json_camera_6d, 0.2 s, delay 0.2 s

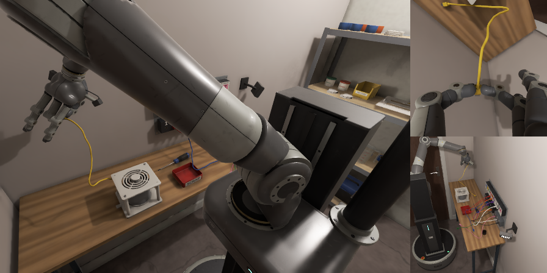R -493 -63 679, -54 67 50, -16 50 -85, 8, tips 0 -17 157, 30 94 177, 0 14 160, -30 95 176. Base. Camera 1562, 7 -83 -55
{"arm": {"position": [-0.493, -0.063, 0.679], "rotation": [0.823, 0.544, 0.162, -0.163, 0.500, -0.851], "gripper": 0.008, "thumb": [0.000, -0.017, 0.157], "index": [0.030, 0.094, 0.177], "middle": [0.000, 0.014, 0.160], "ring": [-0.030, 0.095, 0.176]}, "base": [0.000, 0.000, 0.000]}

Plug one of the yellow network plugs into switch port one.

{"arm": {"position": [-0.479, -0.148, 0.646], "rotation": [0.817, 0.339, 0.467, 0.259, 0.508, -0.822], "gripper": 0.000, "thumb": [0.000, 0.002, 0.145], "index": [0.030, 0.094, 0.177], "middle": [0.000, -0.018, 0.138], "ring": [-0.030, 0.095, 0.176]}, "base": [0.000, 0.000, 0.000]}
